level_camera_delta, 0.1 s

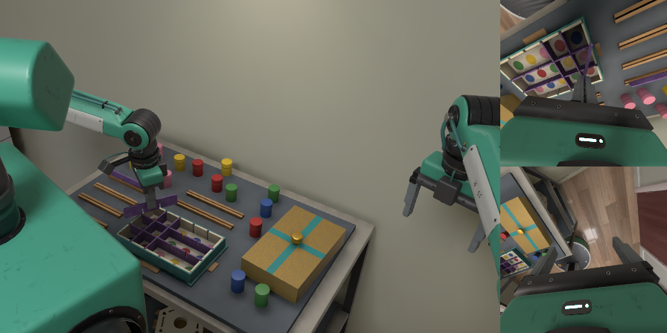R 355 542 611, 0 100 0, 72 0 -70, 110. L -202 756 897, 3 100 1, -44 0 90, 2. Base. Camera 858, 3 58 82, 100 -5 0

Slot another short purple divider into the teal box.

R500500500 L520500479501481499498 B500500500
